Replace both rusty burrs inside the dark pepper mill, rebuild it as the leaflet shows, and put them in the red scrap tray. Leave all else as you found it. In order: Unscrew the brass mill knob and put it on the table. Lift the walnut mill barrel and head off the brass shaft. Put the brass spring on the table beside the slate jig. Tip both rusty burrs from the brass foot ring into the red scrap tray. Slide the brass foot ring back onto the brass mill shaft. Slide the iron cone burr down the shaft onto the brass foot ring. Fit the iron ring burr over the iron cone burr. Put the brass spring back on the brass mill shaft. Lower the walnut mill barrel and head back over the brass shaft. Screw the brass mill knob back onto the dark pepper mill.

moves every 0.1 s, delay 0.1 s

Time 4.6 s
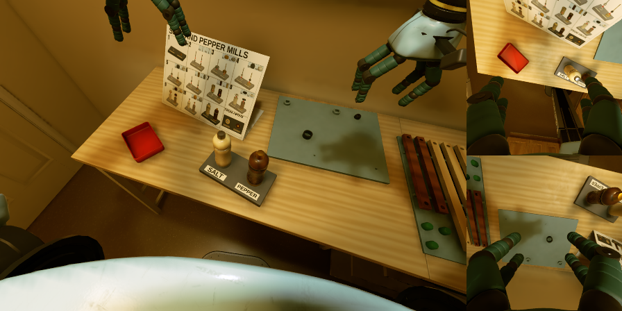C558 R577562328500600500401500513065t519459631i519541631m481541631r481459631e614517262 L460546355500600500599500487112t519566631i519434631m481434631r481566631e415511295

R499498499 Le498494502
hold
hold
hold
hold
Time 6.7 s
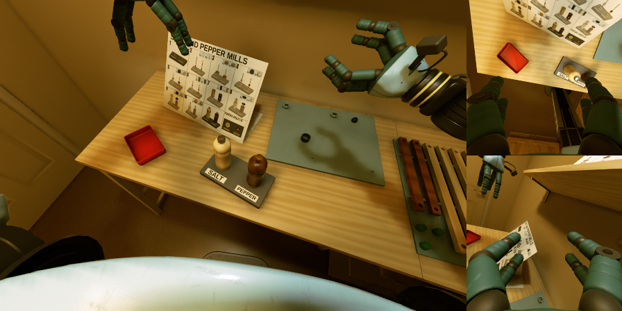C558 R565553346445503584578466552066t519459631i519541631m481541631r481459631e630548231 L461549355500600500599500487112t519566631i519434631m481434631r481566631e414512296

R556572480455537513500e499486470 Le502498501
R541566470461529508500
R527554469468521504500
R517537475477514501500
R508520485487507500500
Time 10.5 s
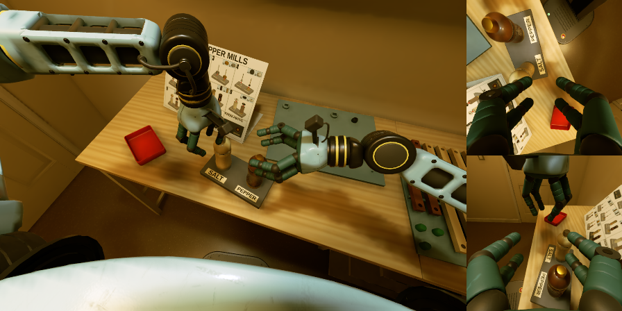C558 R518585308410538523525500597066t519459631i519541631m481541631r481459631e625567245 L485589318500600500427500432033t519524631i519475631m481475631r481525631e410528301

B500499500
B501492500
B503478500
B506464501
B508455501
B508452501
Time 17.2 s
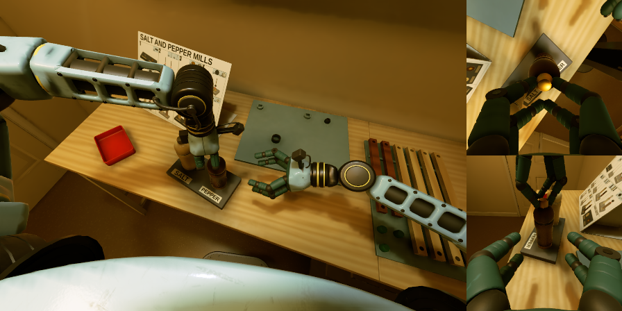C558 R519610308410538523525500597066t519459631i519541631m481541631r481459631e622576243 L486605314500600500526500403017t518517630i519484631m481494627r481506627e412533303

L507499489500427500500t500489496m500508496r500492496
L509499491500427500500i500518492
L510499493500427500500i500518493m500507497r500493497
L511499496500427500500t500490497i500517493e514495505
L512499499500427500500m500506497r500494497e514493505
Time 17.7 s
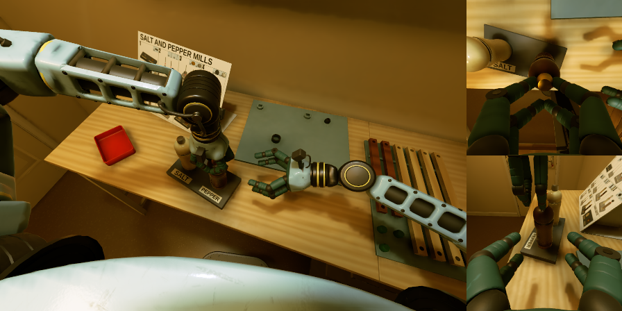C558 R519610308410538523525500597066t519459631i519541631m481541631r481459631e622576243 L489605311500600500598500480017t518517630i519484631m481494628r481506628e415531304

L511499502500427499500e514491503
L511500504500427499500i500516493
L509500506500427500500r500495497
L507499508500427500500
L504499510500427500500t500491497i500515494m500505498r500495498
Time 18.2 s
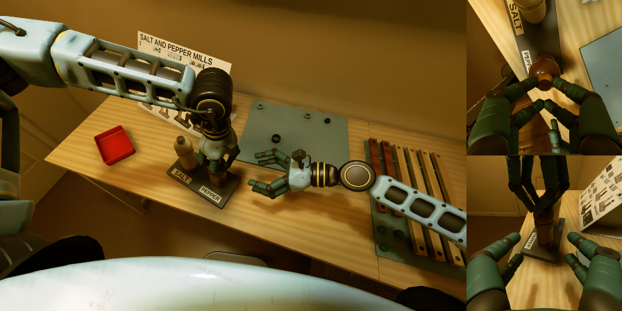C558 R519610308410538523525500597066t519459631i519541631m481541631r481459631e622576243 L494605313500600500552500585017t518517631i519484631m481494628r481506627e421528306

L502499511500427500500e506493500
L500499511500427500500
L497499510500427500500
L495499509500427500500
L492499509500427500500
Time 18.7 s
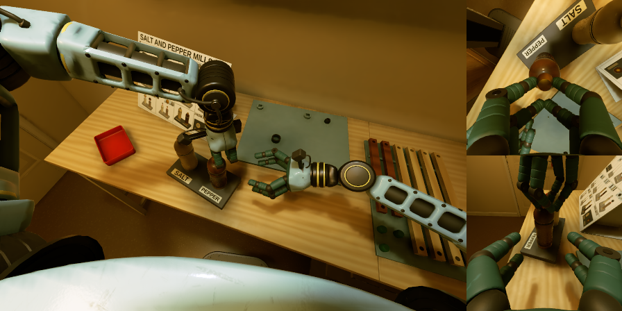C558 R519610308410538523525500597066t519459631i519541631m481541631r481459631e622576243 L494605318500600499447501585018t518517631i519484631m481494628r481506628e422525306

L490500507500427500500e496490495
L489499504500431500500t500493498i500511496m500504498r500496498
L492499501500452500500t500498499i500504499m500501499r500499499
Lt500501500i500499500m500499500r500501500
L499500500500492500500t500503500i500497500m500497500r500503500
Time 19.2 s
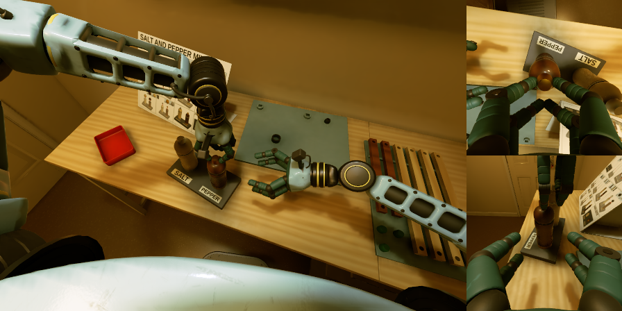C558 R519610308410538523525500597066t519459631i519541631m481541631r481459631e622576243 L491605320501600500401501515020t518519631i519483631m481493628r481507628e421522304

L499500499t500505500i500495500m500495500r500505500
Lt500507500i500493500m500488502r500512502
Lt500504500i500496500m500487502r500512502
Lt500501500m500489502r500510502
Lt500499500m500493502r500507502
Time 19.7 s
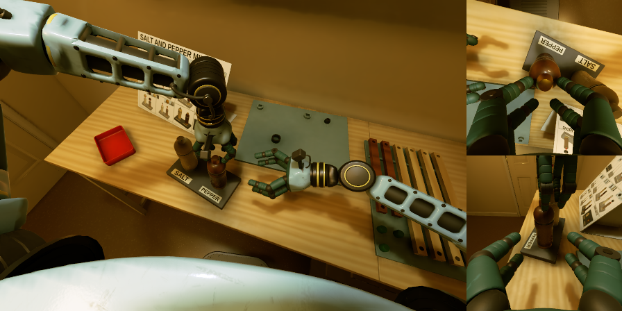C558 R519610308410538523525500597066t519459631i519541631m481541631r481459631e622576243 L491605320500600499401501514032t518525631i519477631m481480630r481519630e421522304

hold
hold
L503499498500524500500
L507499497500547500500
L509500495500564500500
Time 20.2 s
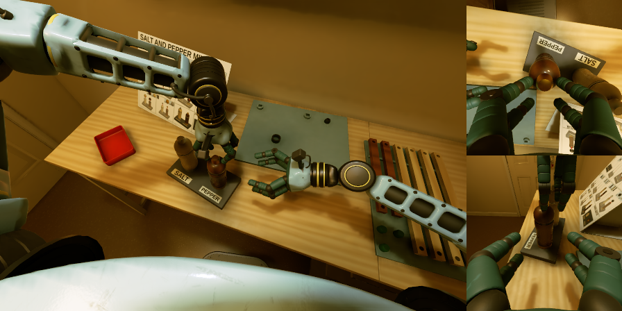C558 R519610308410538523525500597066t519459631i519541631m481541631r481459631e622576243 L492605320500600499407501537031t518524631i519477631m481477631r481523631e422523305

L509500493501568500500
L507500490501569500500
L505499488500569500500e503505503
L502500487500569500500e501504502
L500500487500570500500e499504501
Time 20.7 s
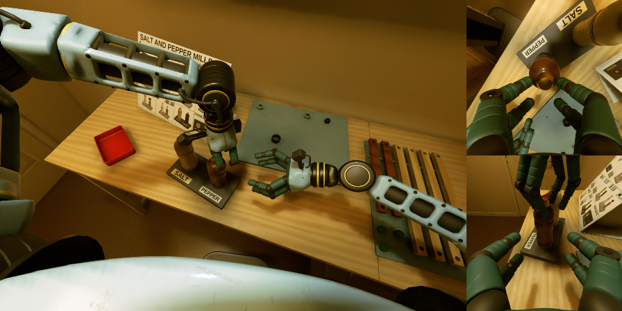C558 R519610308410538523525500597066t519459631i519541631m481541631r481459631e622576243 L495605316500600500485500599031t518524631i519477631m481477631r481523631e423526306

L497500488500570500500e495506500
L495500489500569500500e492505499
L493499490500569500500
L491499491500569500500
L490500493500570500500
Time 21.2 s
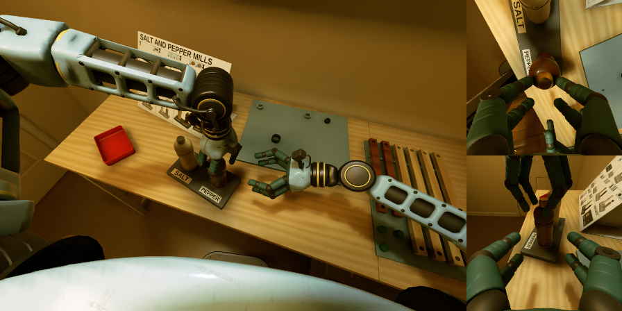C558 R519610308410538523525500597066t519459631i519541631m481541631r481459631e622576243 L493605312500600500572500570031t518524631i519477631m481477631r481523631e421528306

L489500495500570500500
L488500497500569500500e488505496
L488500500500569500500e488505496
L488500502500569500500e489505496
L489499504500570500500e489505496
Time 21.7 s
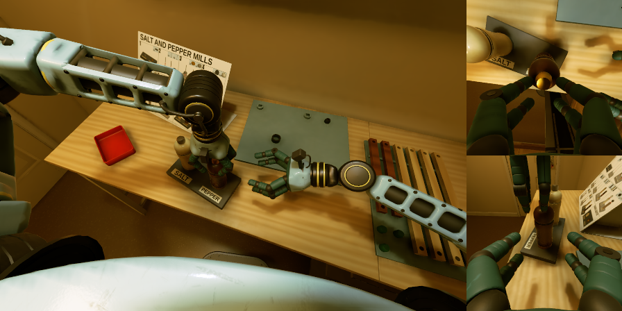C558 R519610308410538523525500597066t519459631i519541631m481541631r481459631e622576243 L488605311500600500592500462031t518524631i519477631m481477631r481523631e414531304

L490499506500570500500e490505496
L492500508500570500500e492504497
L495500509500569500500
L497500510500569500500
L500499511501569500500
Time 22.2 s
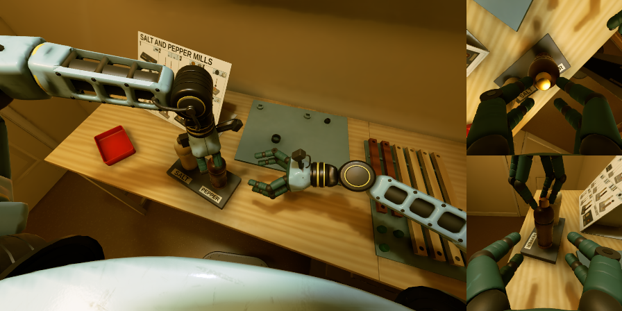C558 R519610308410538523525500597066t519459631i519541631m481541631r481459631e622576243 L485605315501600500512500401031t518524631i519477631m481477631r481523631e411533303

L501499511501570500500
L504500509500570500500e506503504
L506500507500566500500t500496500i500505500m500505500r500495500e507500504
L505500504500546500500e505500503
Lt500496500i500505500m500505500r500495500
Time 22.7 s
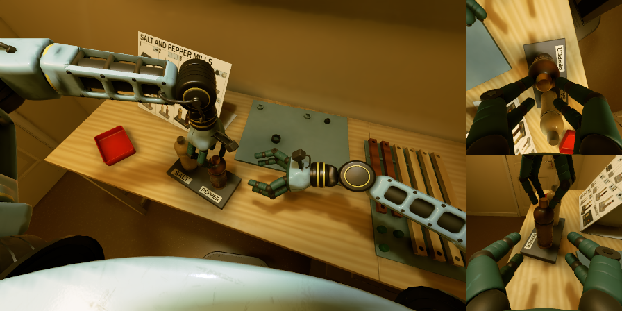C558 R519610308410538523525500597066t519459631i519541631m481541631r481459631e622576243 L487605319501600499428500430027t518522631i519479631m481479631r481521631e413535304

Lt500496500i500504500m500504500r500496500
Li500504499m500505499r500495499
Lt500492497i500513495m500513495r500487495
Lt500487495i500521491m500520491r500480491
Lt500489496i500518493m500514494r500486494
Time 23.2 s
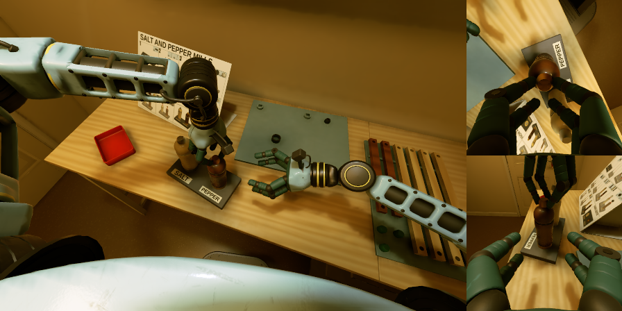C558 R519610308410538523525500597066t519459631i519541631m481541631r481459631e622576243 L487605319501600500420500439018t518517630i519483631m481493627r481507627e413535305

Li500516494m500507497r500493497
Lt500492497i500514495m500503499r500497499
Lt500493498i500512496m500501500r500499500
L499499499500501500500t500494498i500511496
Lt500495499i500510497m500500501r500500501
Lm500499501r500501501
L499499498500496500500t500496499i500508498m500498501r500502501
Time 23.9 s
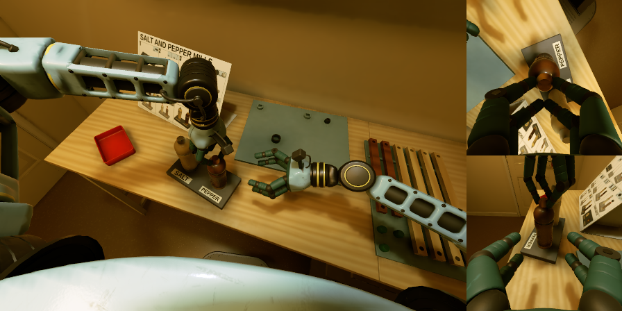C558 R519610308410538523525500597066t519459631i519541631m481541631r481459631e622576242 L487605319500600500420500440019t518518631i519483631m481492628r481507628e413535305

L497499496500476500500i500507498
L494499493500454500500t500497499i500506498m500497501r500503501
L494500491500438500500i500505498m500497501r500503501
L495500489500432500500i500505499m500497501r500503501e496496497
L497500488500431500500e499494498
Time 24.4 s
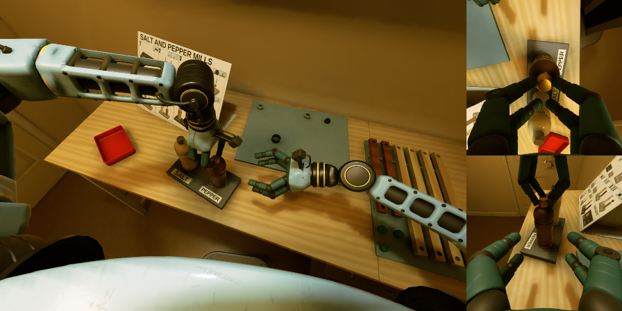C558 R519610308410538523525500597066t519459631i519541631m481541631r481459631e622576243 L486605317500600500473500404020t518518631i519482631m481489629r481511629e412534304

L499499487500431500500i500506498e501495499
L502499488500431500500i500508497m500501499r500499499e502494500
L504500489500430500500
L506499490500430500500t500496499
L508499491500430500500t500495499i500508498m500502500r500498500
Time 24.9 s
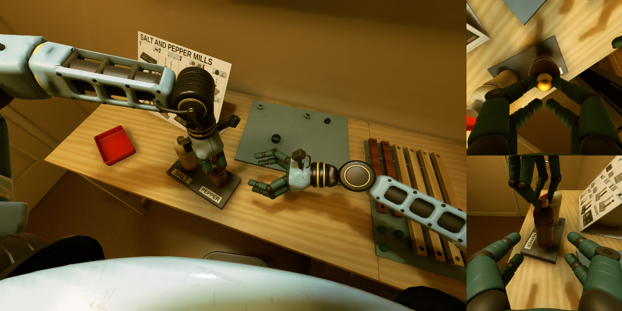C558 R519610308410538523525500597066t519459631i519541631m481541631r481459631e622576243 L487605312500600500570500429019t518518631i519483631m481490629r481510629e413532304

L510499493500430500500t500494498i500510497m500503499r500497499e511493504
L511500495500430500500e513494505
L511500498500430500500i500509497e512492504
L511499500500431500500t500496499i500508498m500499501r500501501
L510499503501431500500i500507498m500498501r500502501
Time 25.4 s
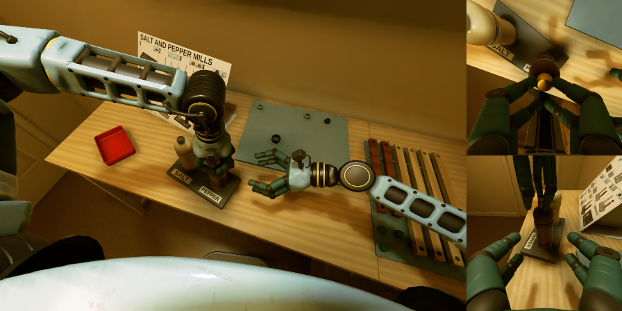C558 R519610308410538523525500597066t519459631i519541631m481541631r481459631e622576243 L491605311500600500596500527019t518518631i519483631m481492628r481508628e418529306

L509499505500430500500
L508500507500430500500t500497499i500506498r500502500
L506500508500430499500m500498500e509493501
L504500509501431500500r500502500
L501499510501431500500r500501500
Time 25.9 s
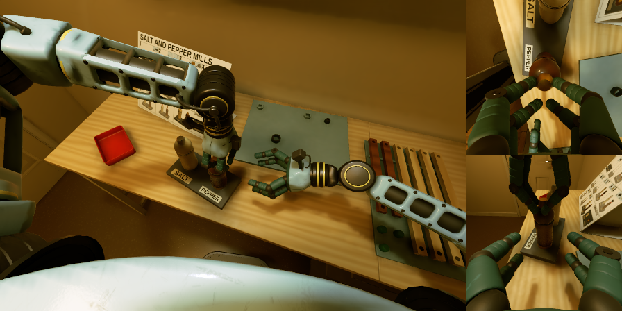C558 R519610308410538523525500597066t519459631i519541631m481541631r481459631e622576243 L495605314500600500524500597020t518518631i519483631m481489629r481511629e422527306

L499499511500431500500t500495499i500508498m500502500r500498500
L496499511500430500500t500494498i500510497m500504499r500496499
L494499509500430500500t500493498i500511496r500496499e499493497
L492499508501430500500t500494498i500510496e498491496
L490500506501430500500t500495499i500508497m500499500r500501500e496491495
